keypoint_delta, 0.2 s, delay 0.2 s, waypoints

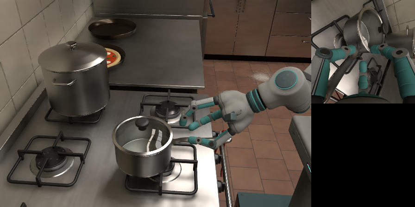R 99 557 675, -82 56 11, -19 -44 88, 42, tips 0 -31 179, 27 15 179, -27 15 179. Camera 1604, 0 57 82, 100 0 0

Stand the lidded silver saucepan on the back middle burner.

R496529501502502496500498504t500502500i498499500m502499500
